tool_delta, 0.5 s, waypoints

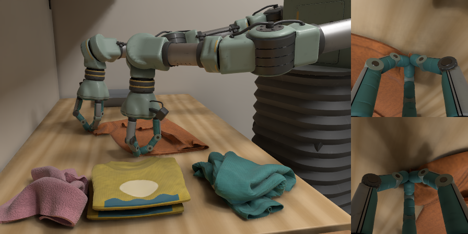R -264 277 976, -13 99 -5, 99 14 10, 0, tips 0 -9 143, 7 3 141, -7 3 142. L -91 278 763, -7 100 -1, -39 -4 -92, 0, tips 0 9 143, 5 -4 141, -6 -4 141. Base. Camera 289, 0 24 97, 100 0 0

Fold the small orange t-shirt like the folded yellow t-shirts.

R503505457500500500522t500522486i475487478m527485477 L503500479500500500522t500478486i476515479m526515477 B500500500
